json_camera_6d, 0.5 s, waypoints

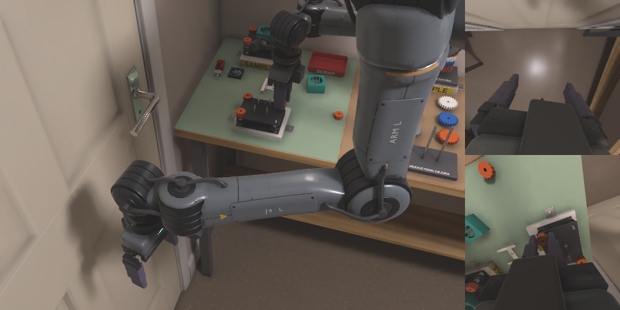R 128 -141 1221, 0 69 73, -46 64 -61, 24. L -145 195 893, 0 69 72, 47 -64 61, 94. Base. Camera 852, 0 -69 -72
{"right": {"position": [0.128, -0.141, 1.221], "rotation": [0.888, 0.333, -0.317, -0.460, 0.645, -0.611], "gripper": 0.024}, "left": {"position": [-0.145, 0.195, 0.893], "rotation": [-0.881, -0.342, 0.327, 0.474, -0.638, 0.607], "gripper": 0.094}, "base": [0.000, 0.000, 0.000]}

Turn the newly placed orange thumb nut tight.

{"right": {"position": [0.127, -0.141, 1.221], "rotation": [-0.006, 0.725, -0.688, -1.000, -0.001, 0.007], "gripper": 0.019}, "left": {"position": [-0.145, 0.196, 0.893], "rotation": [-0.881, -0.342, 0.327, 0.474, -0.638, 0.607], "gripper": 0.094}, "base": [0.000, 0.000, 0.000]}
